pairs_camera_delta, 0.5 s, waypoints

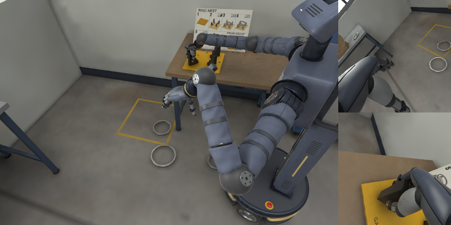R 161 -389 1520, 8 69 72, -48 -60 64, 23, tips 15 27 124, 21 65 126, 4 65 125, -12 64 122, -28 60 109. L 49 -18 846, 8 69 72, 82 36 -44, 96, tips 15 12 123, 21 -106 124, 4 -106 125, -13 -107 122, -28 -104 102. Base. Camera 1624, -8 -69 -72

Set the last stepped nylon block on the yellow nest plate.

R: position x=+42 y=-65 z=-42 rotation rx=-0.1 ry=+5.2 rz=+10.1 grip=+26 thumb thumb_x=+0 thumb_y=-12 thumb_z=+0 index index_x=+0 index_y=+15 index_z=-1 middle middle_x=+0 middle_y=+14 middle_z=+0 ring ring_x=+0 ring_y=+15 ring_z=+0 little little_x=+0 little_y=+20 little_z=+0 | L: position x=+0 y=+0 z=-1 rotation rx=+0.0 ry=+0.0 rz=+0.0 | base forward=+0 left=+0 turn_left=+0.0
